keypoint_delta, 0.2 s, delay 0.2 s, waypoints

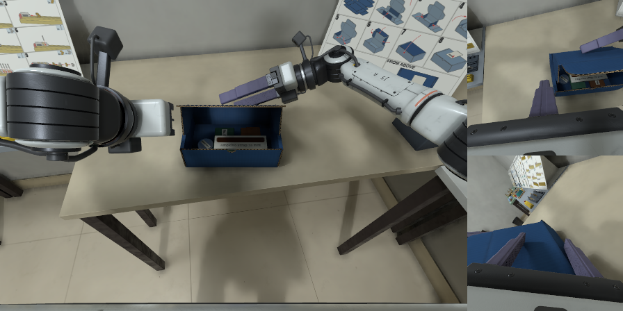R -3 399 461, -91 42 0, 34 74 58, 92. L -150 334 318, 1 76 65, 100 -3 1, 0. Base. Head 0 54. Camera 1298, 0 81 59, 100 0 0

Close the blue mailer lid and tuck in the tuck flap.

R500499501502504502499498497 L535430476500498502500498502 B501500500 E499500
